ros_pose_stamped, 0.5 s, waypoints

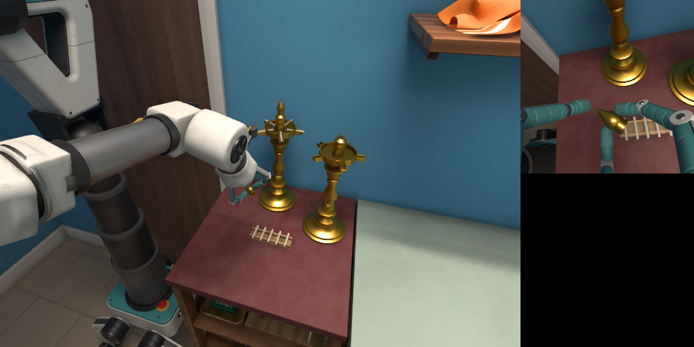R 425 58 192, -7 59 -81, 75 -50 -43, 29, tips 0 -29 199, 15 8 200, -15 8 200. Camera 619 -446 638, -24 76 -60, 95 30 -1
pose: {position: {x: 0.4250, y: 0.0579, z: 0.1918}, orientation: {x: -0.859, y: -0.405, z: -0.098, w: 0.296}}
gripper: {position: 0.0292}
thumb: {thumb_x: 0.0000, thumb_y: -0.0291, thumb_z: 0.1994}
index: {index_x: 0.0152, index_y: 0.0077, index_z: 0.2001}
middle: {middle_x: -0.0149, middle_y: 0.0080, middle_z: 0.2000}

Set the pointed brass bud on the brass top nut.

pose: {position: {x: 0.5396, y: 0.1111, z: 0.3050}, orientation: {x: -0.795, y: -0.171, z: -0.091, w: 0.574}}
gripper: {position: 0.0140}
thumb: {thumb_x: 0.0000, thumb_y: -0.0288, thumb_z: 0.1996}
index: {index_x: 0.0021, index_y: 0.0064, index_z: 0.1962}
middle: {middle_x: -0.0018, middle_y: 0.0057, middle_z: 0.1961}
